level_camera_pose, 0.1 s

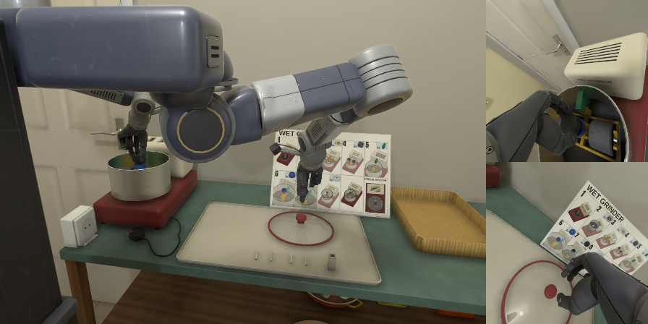R 190 413 898, 0 100 0, 17 0 98, 30, tips 15 24 124, 24 69 125, 6 69 125, -10 40 66, -22 39 60. L -348 335 1020, 0 100 0, 66 0 -75, 32, tips 14 -21 124, 23 -69 125, 6 -68 125, -10 -43 56, -22 -42 51. Base. Camera 542, 0 32 95, 100 -1 0
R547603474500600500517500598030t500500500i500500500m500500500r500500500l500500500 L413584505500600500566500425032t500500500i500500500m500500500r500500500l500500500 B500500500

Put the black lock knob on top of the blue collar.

R548603475500600500517500598030i500501500 L413584505500600500527500404017t505455481i498525491m499520491
